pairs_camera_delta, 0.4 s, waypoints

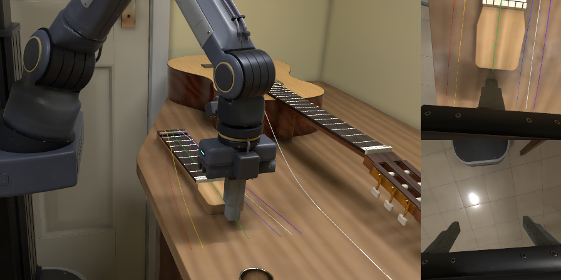R -372 -76 600, -6 93 36, 98 0 18, 110. L 35 114 800, -6 93 36, 93 -7 35, 0. Camera 1174, 6 -93 -36

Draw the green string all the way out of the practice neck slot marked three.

R: position x=+0 y=+0 z=+0 rotation rx=+0.0 ry=+0.0 rz=-0.1 | L: position x=+0 y=-20 z=-6 rotation rx=+0.0 ry=+0.4 rz=+0.2
